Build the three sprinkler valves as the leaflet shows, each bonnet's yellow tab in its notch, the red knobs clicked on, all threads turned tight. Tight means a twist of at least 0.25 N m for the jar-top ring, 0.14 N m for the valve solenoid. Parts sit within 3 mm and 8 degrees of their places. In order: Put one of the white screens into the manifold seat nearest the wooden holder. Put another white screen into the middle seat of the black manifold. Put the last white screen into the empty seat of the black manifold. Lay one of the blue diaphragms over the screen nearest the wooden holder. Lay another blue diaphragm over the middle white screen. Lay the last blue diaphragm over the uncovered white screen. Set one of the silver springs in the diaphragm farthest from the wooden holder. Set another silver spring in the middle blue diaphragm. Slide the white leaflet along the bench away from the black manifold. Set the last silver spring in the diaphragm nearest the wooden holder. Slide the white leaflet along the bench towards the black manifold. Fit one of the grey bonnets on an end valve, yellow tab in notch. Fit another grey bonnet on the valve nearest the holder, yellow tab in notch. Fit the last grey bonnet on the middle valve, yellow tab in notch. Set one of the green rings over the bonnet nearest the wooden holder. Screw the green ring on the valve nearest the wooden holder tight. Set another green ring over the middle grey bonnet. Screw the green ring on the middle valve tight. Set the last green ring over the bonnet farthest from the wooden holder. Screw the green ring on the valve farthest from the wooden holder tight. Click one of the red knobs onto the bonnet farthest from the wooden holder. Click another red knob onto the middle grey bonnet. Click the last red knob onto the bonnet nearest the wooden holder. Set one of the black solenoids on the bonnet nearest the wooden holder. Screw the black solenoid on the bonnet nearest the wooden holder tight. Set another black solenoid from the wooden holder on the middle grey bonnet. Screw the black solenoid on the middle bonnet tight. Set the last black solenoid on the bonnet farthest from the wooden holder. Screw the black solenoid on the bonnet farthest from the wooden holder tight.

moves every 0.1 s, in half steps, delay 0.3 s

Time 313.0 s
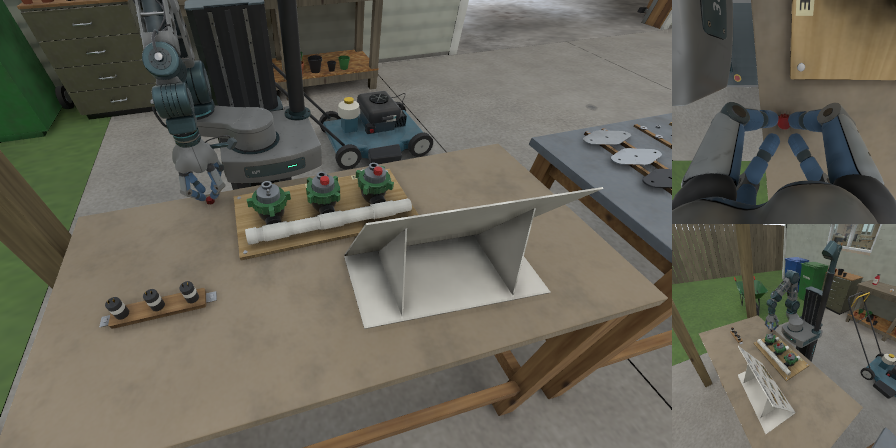C546 R405650428500600500450500413027t500476656i522500655m500522655r478500655e392536478

Rt500511501i489500501m500489501r510500501
Rt500503500i497500500m500497500r503500500
Rt500506497i491500496m500491496r509500496
Rt500504500i496500500m500496500r504500500
Rt500507497i491500496m500491496r509500496
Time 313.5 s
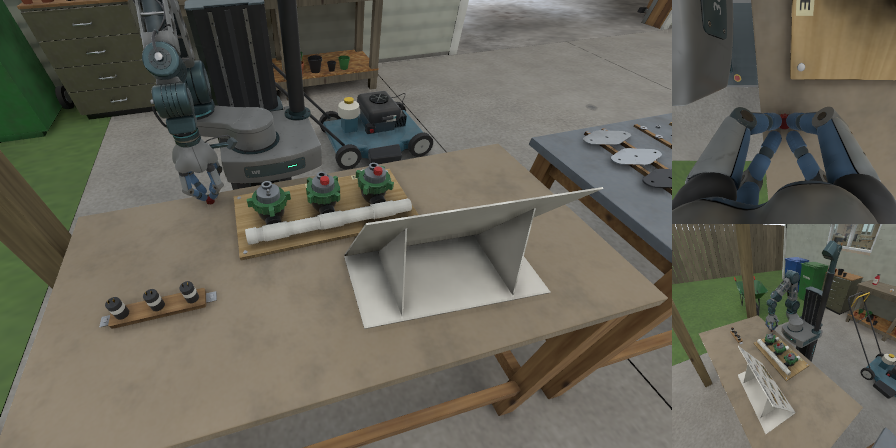C546 R405650428500600500450500413014t500484658i517500658m500517658r483500658e392536478

Rt500511494i483500491m500483491r516500491
Rt500500501i500500501m500501501r500500501
Rt500500501i499500500m500499500r501500500
Rr501500500
Rt500499501i501500501m500501501r498500501
Rt500502499i497500499m500497499r503500499
Rr503500499
Rt500498499i501500499m500501499r498500499
Rt500489500i511500500m500511500r489500500
Rt500484501i517500501m500517501r484500501
Rt500486501i515500501m500515501r486500501
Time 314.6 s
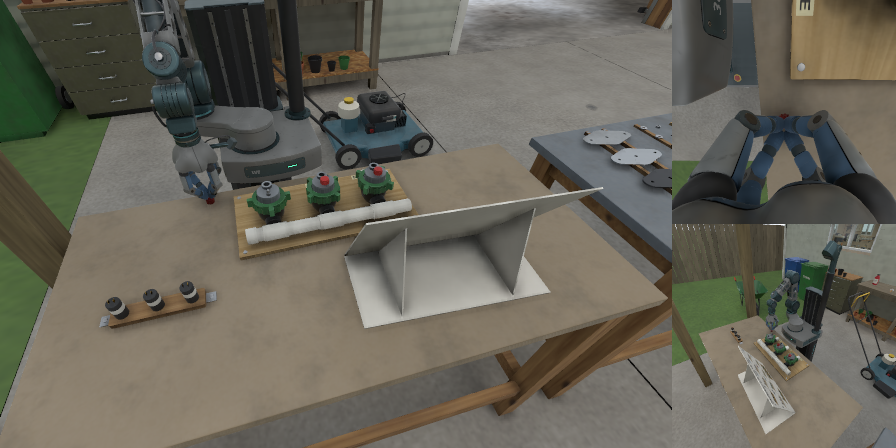C546 R405650428500600500450500413005t500488657i512500657m500512657r488500656e392536478

Rr491500501
hold
hold
hold
hold
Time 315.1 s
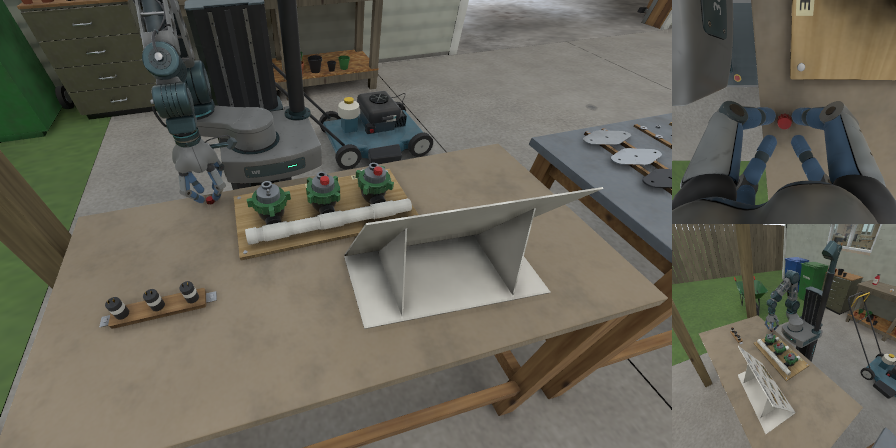C546 R405650428500600500450500413039t500471658i529500658m500529658r471500657e392536478

R500492500
R500482500
R500470500
R500466500
R499478498
R497494499499500503500
hold
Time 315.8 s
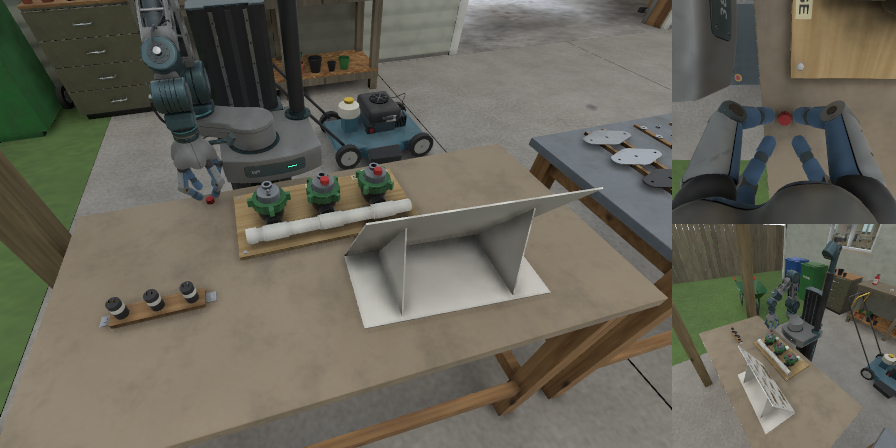C546 R405647428500600500450500413040t500470658i529500658m500529658r471500657e391536482

R500500500
hold
hold
R500518500t500501500i499500500m500499500r501500500
R500536500t500505499i493500498m500493498r506500498
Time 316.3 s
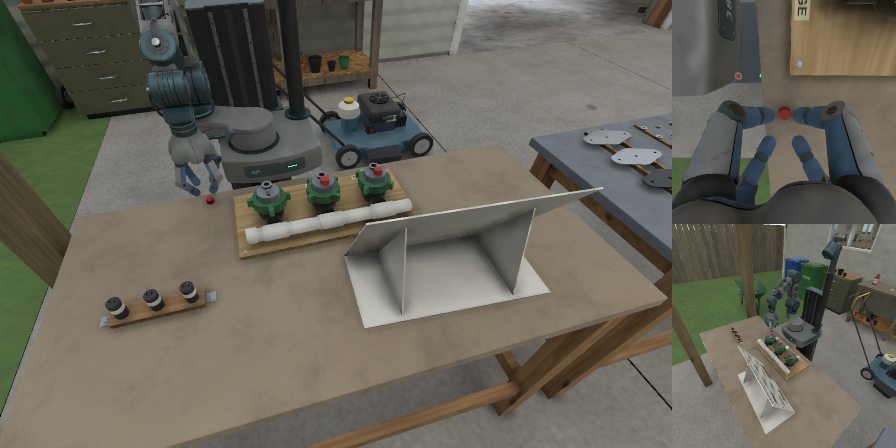C546 R405644427499600500450499413040t500470658i529500658m500529658r471500657e390535484

R502536499t500503500i497500500m500497500r503500500
R500520500t500505498i492500497m500492497r508500497
Rt500500501i501500501m500501501r499500501
R500500500t500499501
Rt500498501
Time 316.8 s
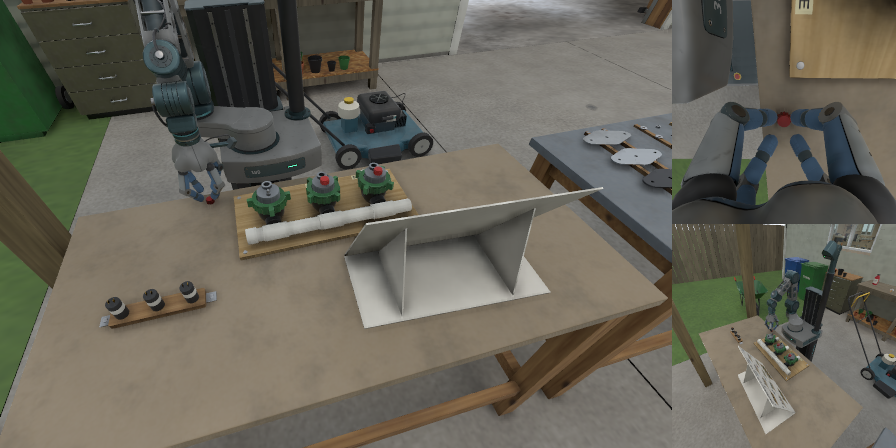C546 R405650427499600500450500413032t500474657i525500657m500525657r474500657e391536479

hold
Rt500507500i494500500m500494500r505500500
Rt500513500i488500500m500488500r512500500
Rt500513500i488500500m500487500r512500500
Rt500506500i494500500m500494500r505500500
Rt500501499r503500499
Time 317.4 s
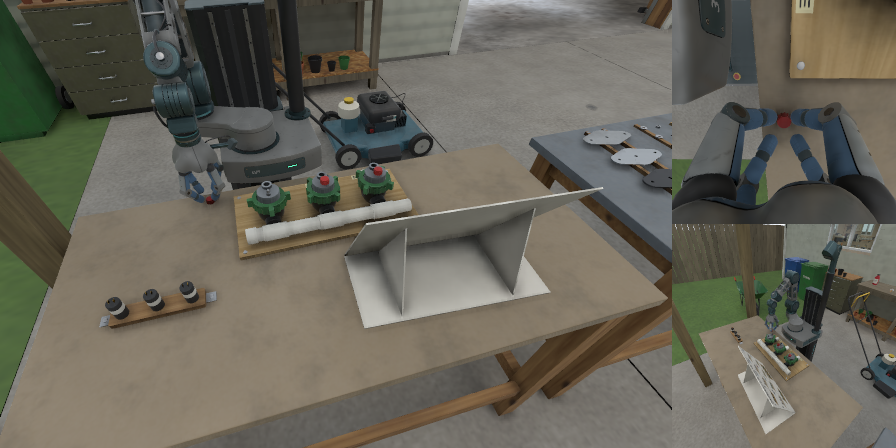C546 R405650427499600500450499413031t500475658i525500658m500525658r474500658e391536478

Rt500504498i494500497m500494497r506500497
Rt500501500i498500500m500498500r503500500
hold
hold
hold
hold
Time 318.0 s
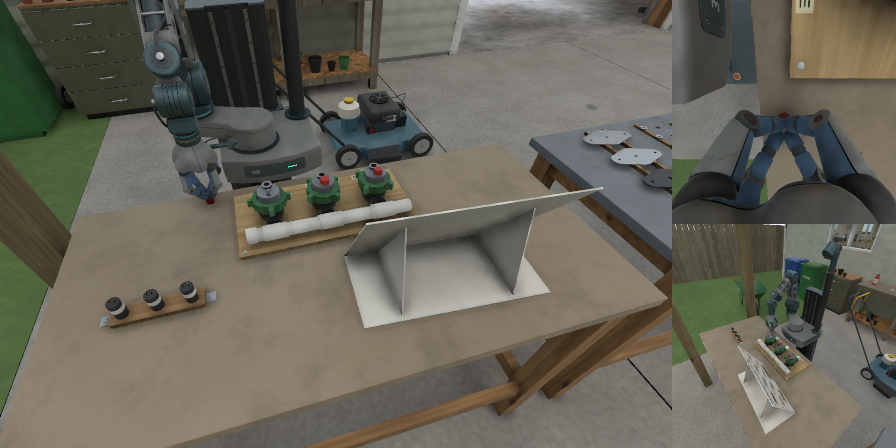C546 R405650427499600500450499413006t500487658i513500658m500513658r487500657e391536478

Rt500488500i511500500m500511500r489500500
Rt500483500i516500500m500517500r484500500
hold
hold
hold
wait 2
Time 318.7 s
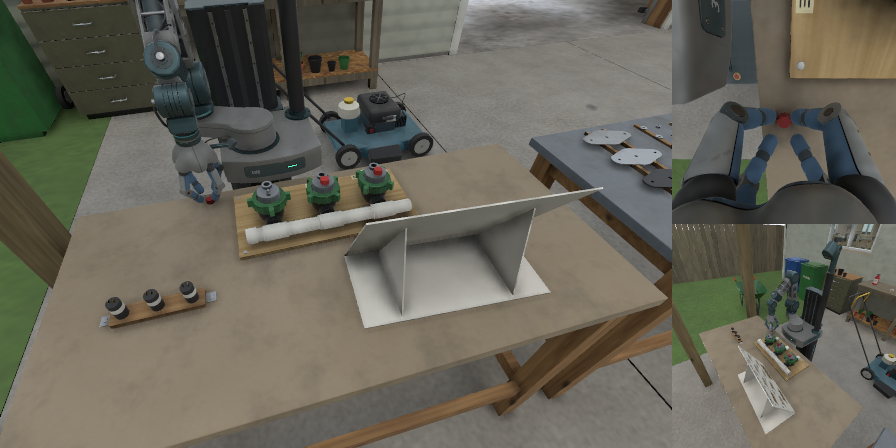C546 R405650427499600500450499413037t500471658i527500658m500528658r473500658e391536478

hold
R500504500502514499500t500503499i496500499m500496499r503500499
R500510500502530499500t500507497i490500496m500489496r510500496
R500512500502536499500t500503499i495500498m500495498r504500499
R500512500502538499500t500505498i491500496m500491496r509500497e510506493
R500512500502538499500t500499501i500500501m500500501r499500501
R500510500502536499500t500503499i495500498m500494498r505500498
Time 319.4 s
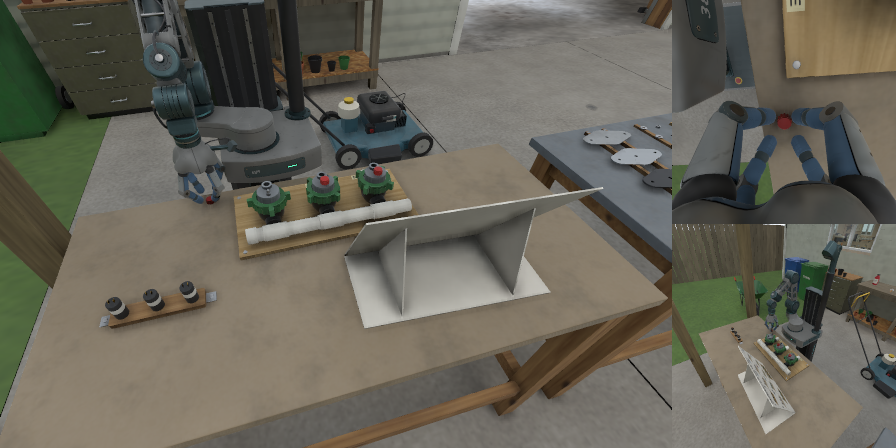C546 R405651427500600500441500419034t500473657i526500657m500526657r474500657e392536477

R501508497502530499500t500497502i506500503m500506503r494500503
R502508499502524499500r495500502
R501506502502518499500
R498504501500514500500i503500501
R500502500500508500500
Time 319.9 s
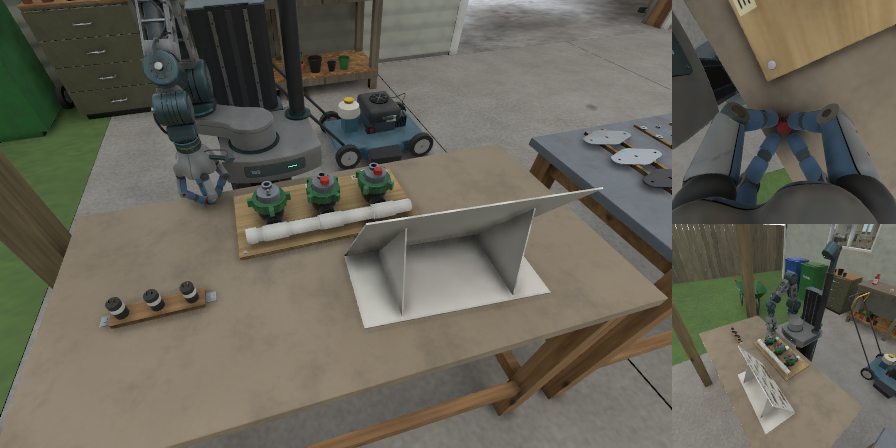C546 R405654427501600502418502443025t500476656i520500655m500520655r479500655e393537475

R500500500
hold
R500500500
Rt500506500i494500500m500494500r505500500
Rt500512500i488500500m500488500r511500500
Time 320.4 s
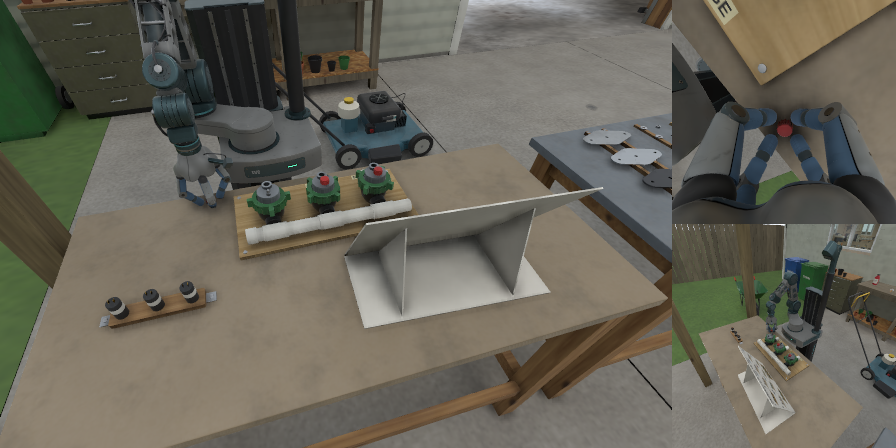C546 R405655427502600503412503452034t500473657i526500657m500526657r474500657e393537474

Rt500512500i488500500m500488500r511500500
Rt500502499i497500499m500497499r503500499
Rt500507495i488500493m500488493r511500494
Rt500514491i478500486m500477486r521500487
Rt500519489i472500482m500471482r527500483
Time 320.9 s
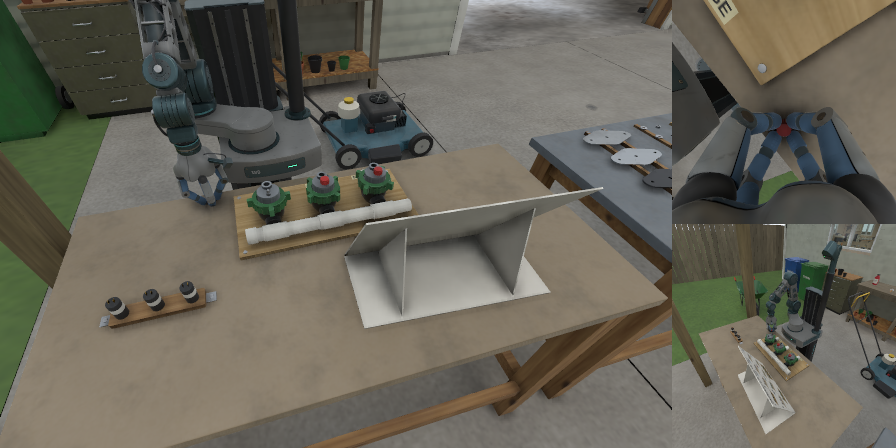C546 R405655427502600503412503452017t500482659i518500659m500518659r481500658e393537474

Rm500472482
hold
Rt500517491
hold
R500498500
R500486500
R503470498
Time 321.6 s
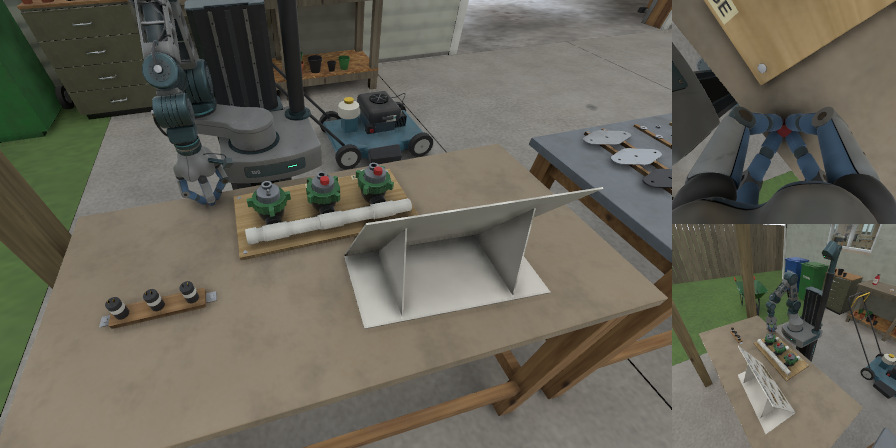C546 R405655427502600503412503452014t500484656i516500656m500517657r483500656e393537474

R519456489500492500500
R540446481500482500500
R558438471500478500500
R570436468500478500500
R575438464500478500500
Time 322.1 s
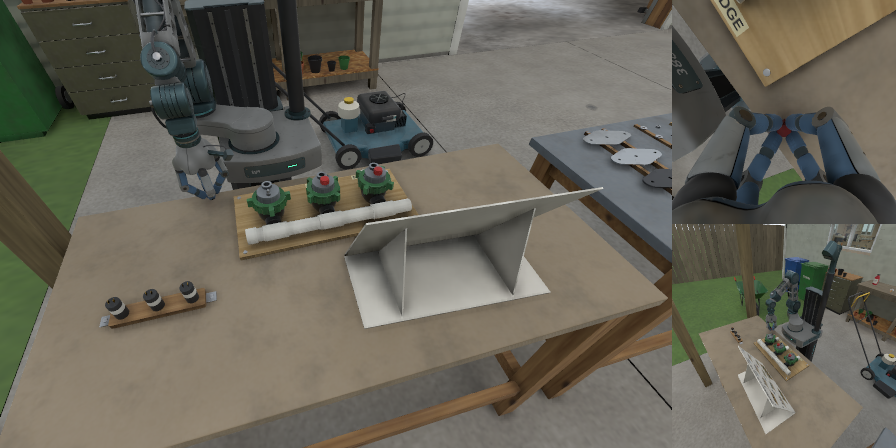C546 R408648426502600503415503448014t500484656i516500656m500517657r483500656e393537477

R578442462500478500500
R580444461500478500500
R580444461500478500500
R581446460500478500500
R581452463500478500500
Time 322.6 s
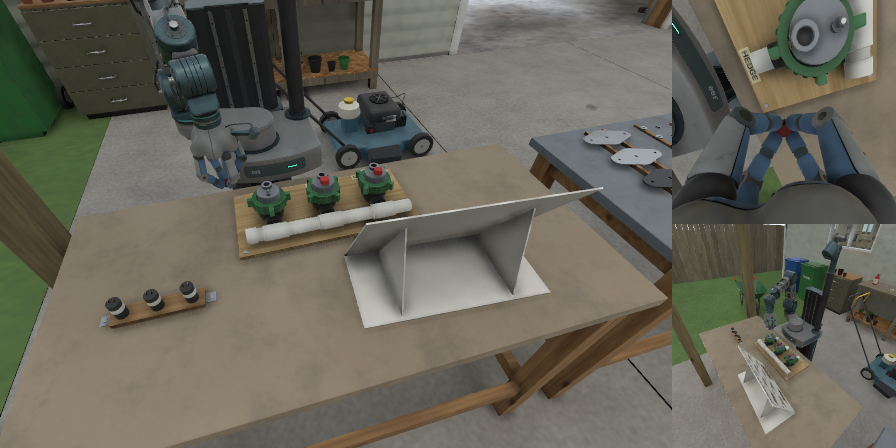C546 R427631417501600502427502432014t500484656i516500656m500517657r483500656e393536473

R575460464500478500500
R564470469500480500500
R545486477500482500500
R529498486499484498500
R514502493
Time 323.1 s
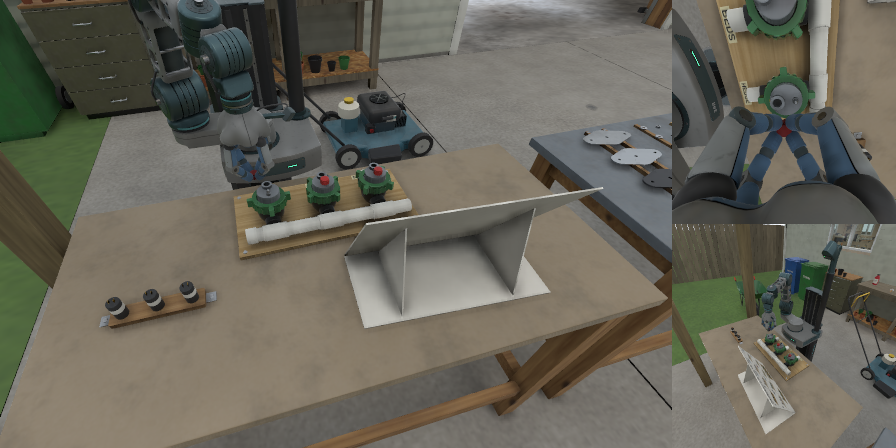C546 R447618407500600502442502418014t500484656i516500656m500517657r483500656e399537459

hold
hold
hold
R498514501
R500526500
R500530500
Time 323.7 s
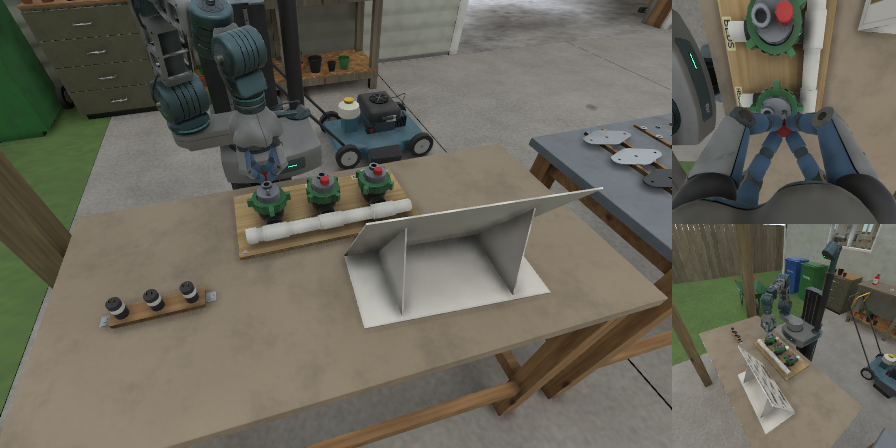C546 R453617404501600502450502414014t500484656i516500656m500517657r483500656e403538454

R500528500
R501524502
R503518501t500516492m500472482
R500514500
R500512500
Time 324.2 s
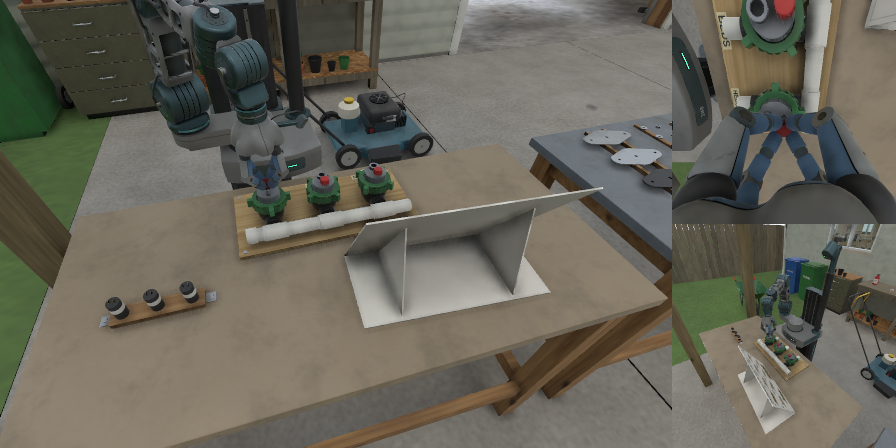C546 R453623404500600502450502414014t500484656i516500656m500517657r483500656e404538453

R500510500
R500514500
R501518502
R503516501
R501512502500498500500
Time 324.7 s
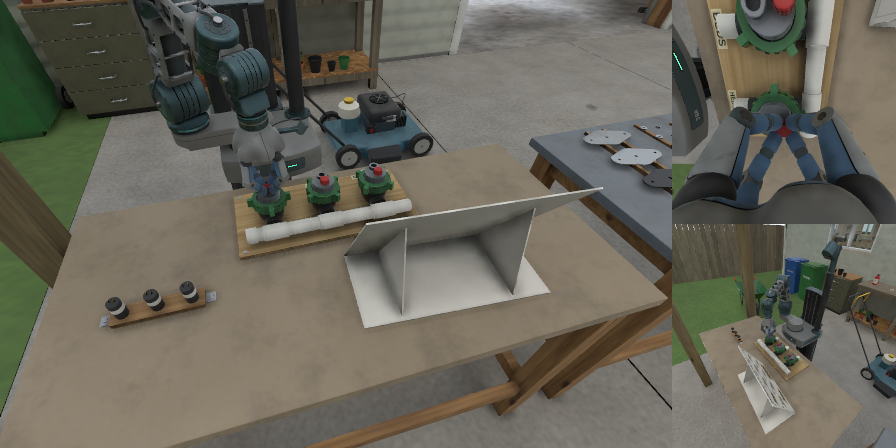C546 R453626404501600501449502414014t500483656i516500656m500517657r483500656e405538452

R501514502
hold
Rt500517490m500473483
R503512501
hold
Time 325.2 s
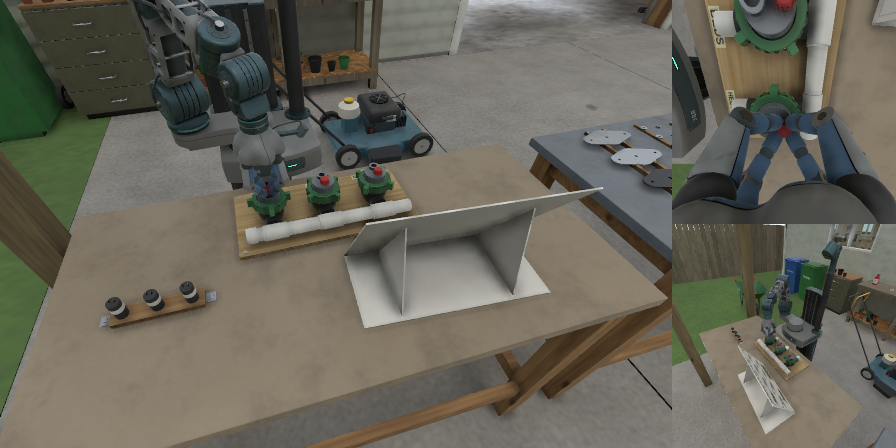C546 R453628404501600501450501413014t500484656i516500656m500517657r483500656e405539452

hold
R503506501
R503502501
R503500501
R501498502
hold
R503498501
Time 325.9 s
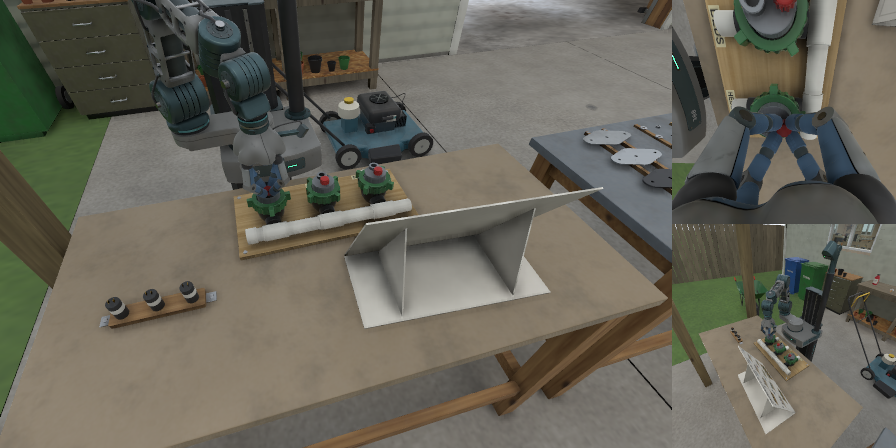C546 R453628404500600501450501413014t500484656i516500656m500517657r483500656e405539452

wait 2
R503496501500500500500t500509496i486500493m500486493r514500493
Rt500501500i501500500m500501500r501500500
R503494501t500498500i502500500m500502500r498500500
R501492502t500496500i504500500m500504500r496500500
R499486498t500489500i511500500m500510500r490500500
R493480493t500488500i512500500m500513499r488500500
R472482473500492500500t500491501m500509500
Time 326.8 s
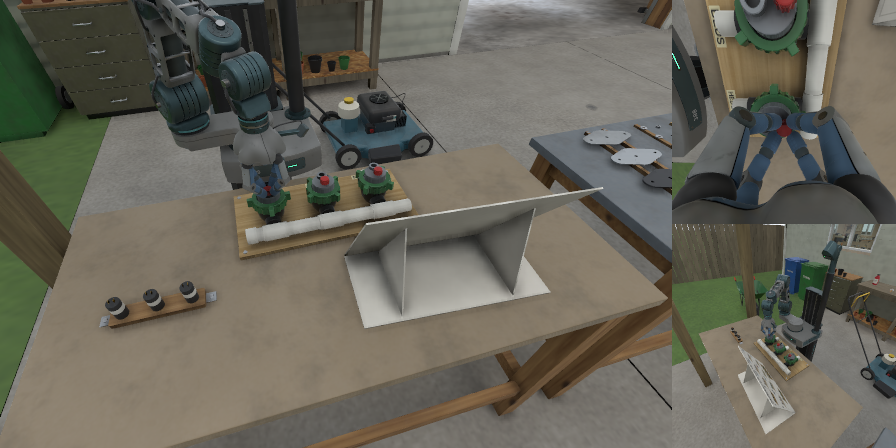C546 R453628404500600502450501413018t500482657i518500657m500519657r481500657e405539452

R450488454500482500500i505500500r495500500
R436494440500474500500i502500501
R428500432500466500500t500499500
R426504429500458500500
R424506430498450501500
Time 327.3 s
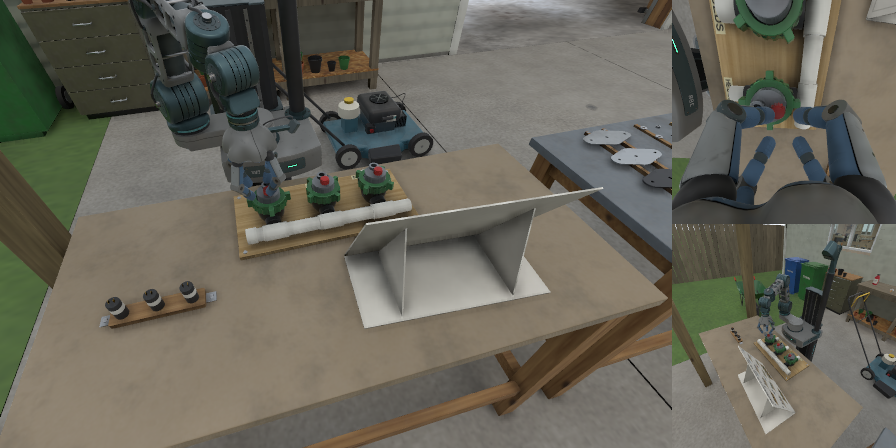C546 R447624399500600502456502410042t500469657i530500657m500531657r469500657e403538452

R424506430498446501500
R424508430498446501500
R426510429498448501500e488524457
R426512429497448499500
R424512430497446499500
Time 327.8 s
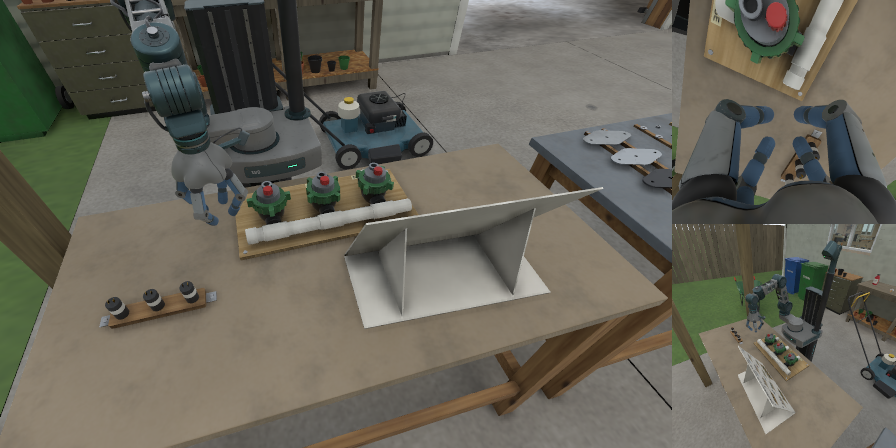C546 R427624380500600502496502400044t500469657i531500658m500531657r469500657e400540444

R426514429498446501500
R428516428498446501500
R426516429498446501500
R427516431498448501500
R430518431498452501500
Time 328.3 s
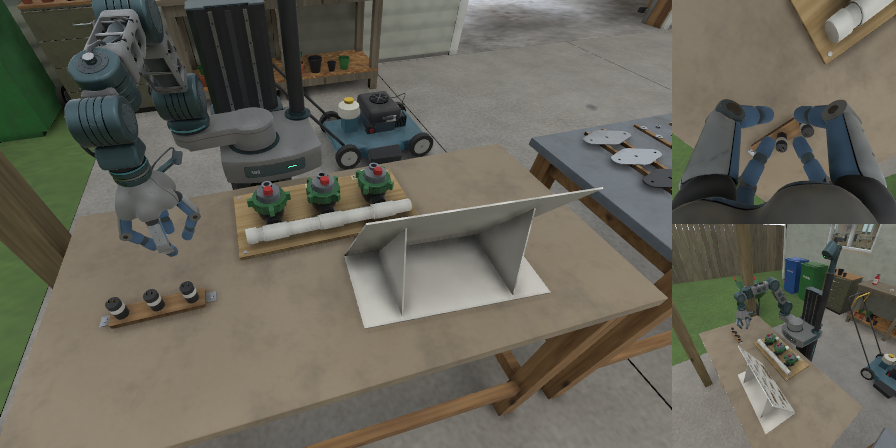C546 R407627361500600502544501410044t500469657i531500658m500531657r469500657e396546430

R437520439498460501500
R448522448496468501500e481538457
R467520465496476501500e486532471
R481516479498484501500
R493510490498492501500
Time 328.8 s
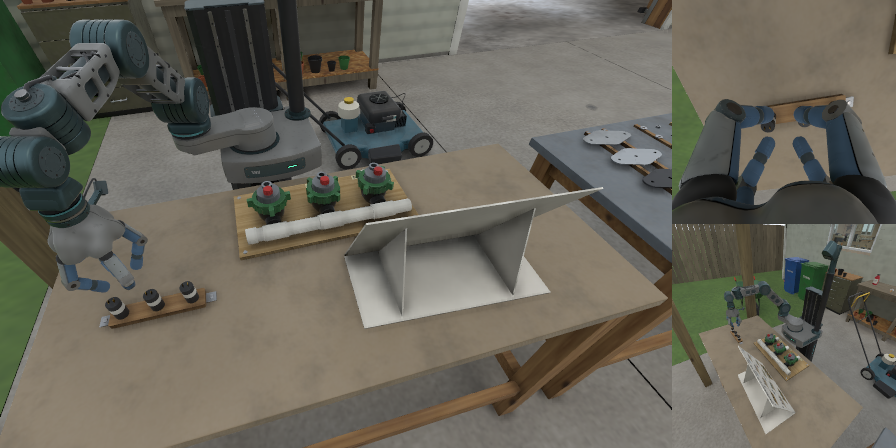C546 R387632344500600502579501439044t500469657i531500658m500531657r469500657e391556414

hold
hold
hold
hold
hold
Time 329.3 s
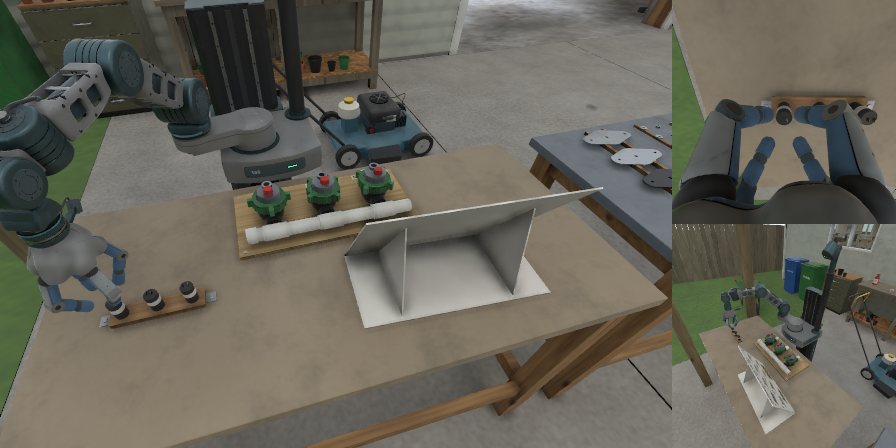C546 R382635338500600500587500450044t500469657i531500658m500531657r469500657e388561409

R500518500t500501500i496500499m500498500r502500500
R502538499t500506498i490500496m500491497r508500497
R502546499t500502499i496500498m500497499r502500499
R500542500t500506498i491500497m500491497r508500497
R501532502t500499501i501500501m500500501r499500501
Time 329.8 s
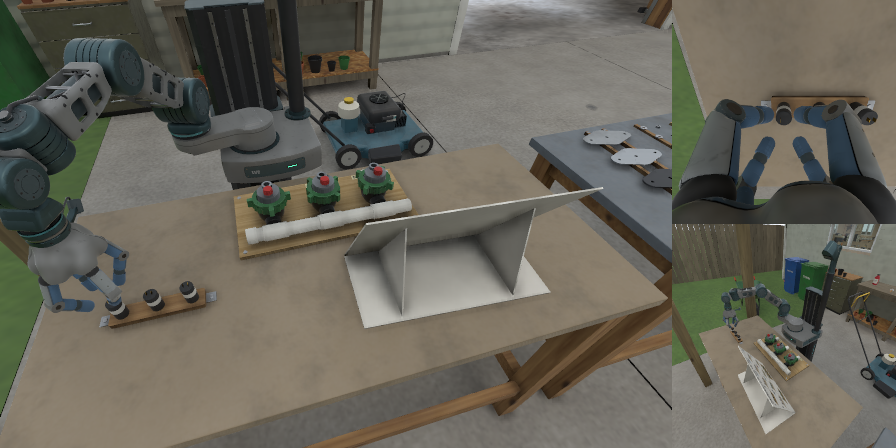C546 R382637338500600500586500450043t500469657i531500658m500531657r469500657e388561409

R500520500t500503500i496500499m500495499r505500499
R500510500t500497502i507500503m500506503r495500503
Rm500506502r496500502
R500500500i506500502
hold
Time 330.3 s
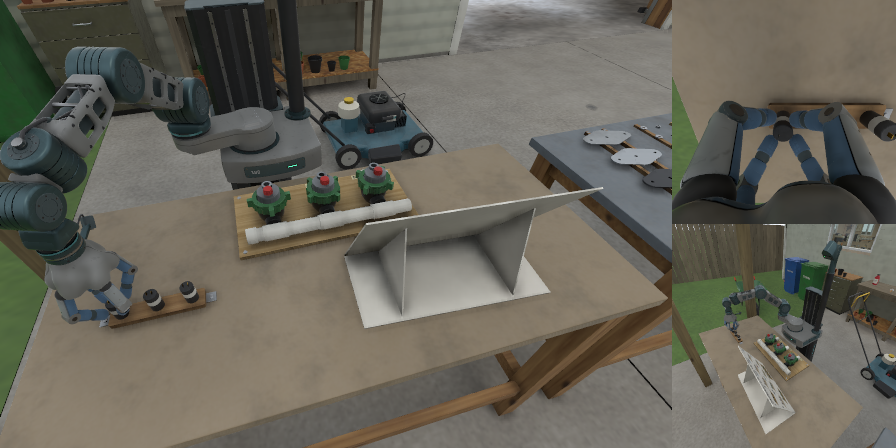C546 R382646338500600500586500450032t500473656i523500655m500524656r475500655e388563408

Rt500506500i494500500m500494500r505500500
Rt500512500i488500500m500488500r511500500
Rt500512500i488500500m500488500r511500500
Rt500506500i495500500m500495500r505500500
Rt500503498i497500498m500496498r503500498
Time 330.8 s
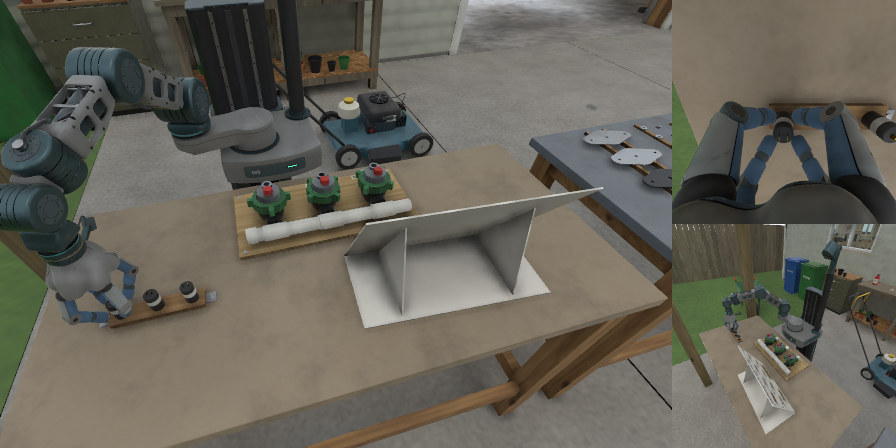C546 R382647338500600500586500450033t500474658i526500657m500527658r473500657e388564408

Rt500508495i489500494m500488493r510500494
Rt500512493i483500491m500482490r517500491
Rt500513493i482500490m500481490r518500491
hold
Rt500512494
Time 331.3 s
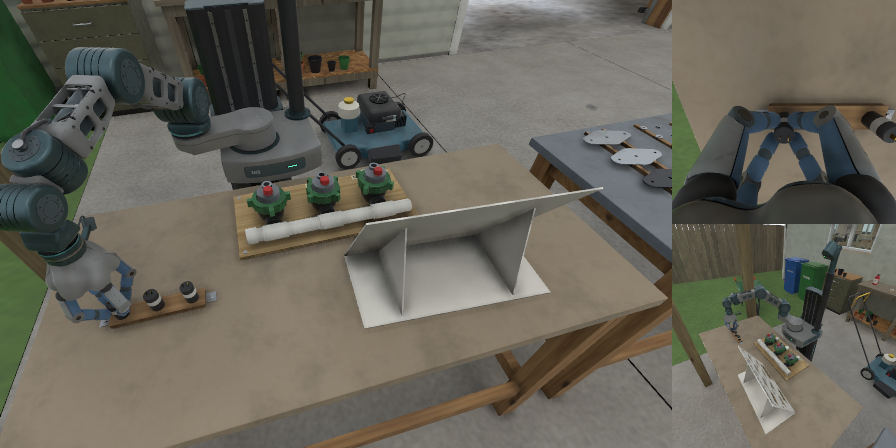C546 R382647338500600500586500450022t500480658i520500657m500521658r479500657e388564408

Ri483500491
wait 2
R500484500
R502468503
R509456518
R518450538500498500500
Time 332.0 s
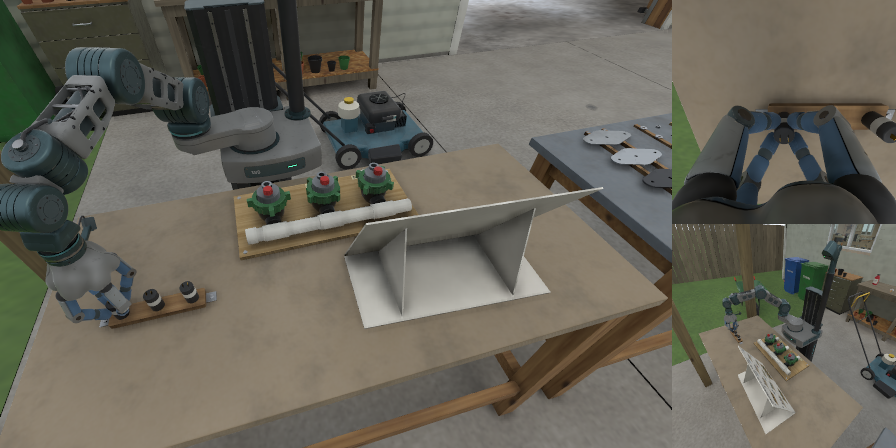C546 R382647338500600500586500450021t500481657i519500657m500521657r479500657e388564408

R529450562500490500500
R539456577500480500500
R547462584503468501500
R551464586503458501500e513462580
R554466584502448499500e510470580
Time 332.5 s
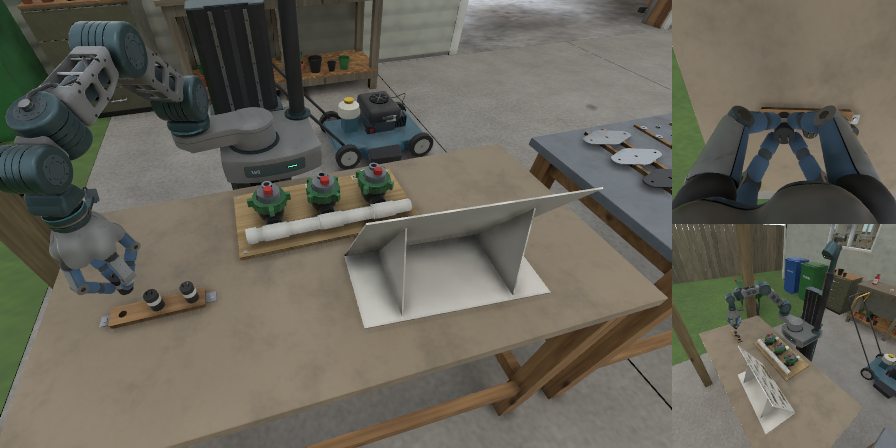C546 R387635348500600499589500454021t500481657i519500657m500521657r479500657e389555417

R556466583502440499500
R561468580502436499500
R564470578502434499500
R567470575502434499500
R569470574503434501500
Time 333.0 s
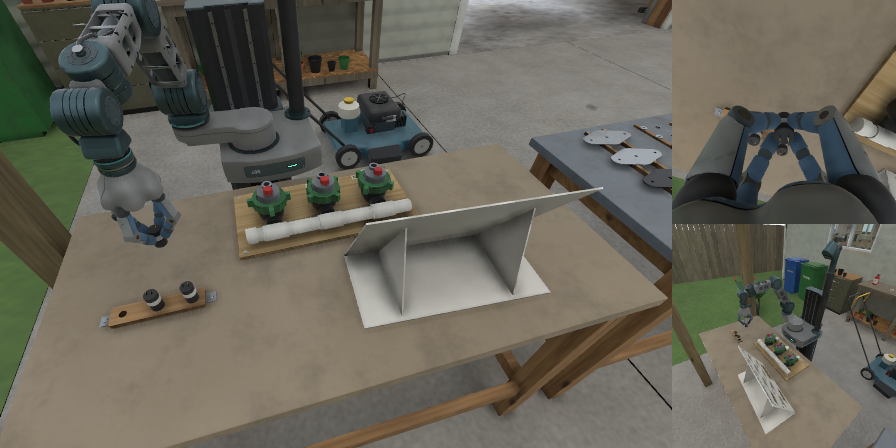C546 R401626370499600499600501498021t500481657i519500657m500521657r479500657e393545439

R573472569503436501500
R574472568502436499500
R577474564502436499500
R580476562502436499500
R585478559503438501500
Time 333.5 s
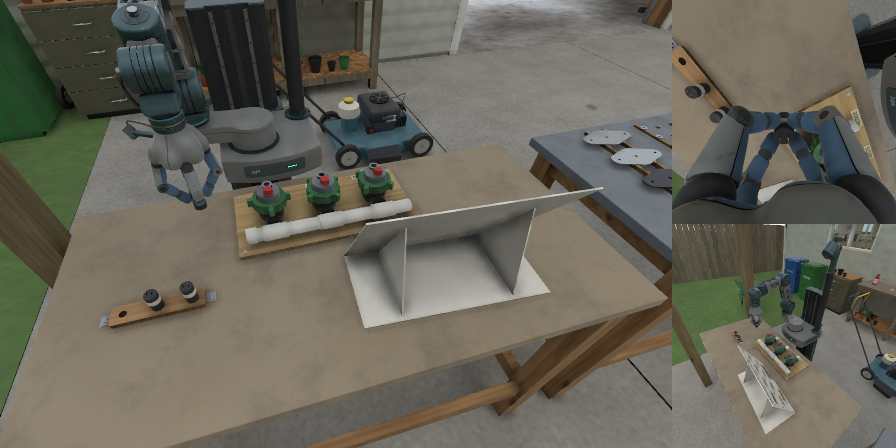C546 R420618390499600499584501555021t500481657i519500657m500521657r479500657e395538456

R584478557503442501500
R576484548502450499500e512500499
R564490539502460499500
R547498527502472499500
R531506513502480499500
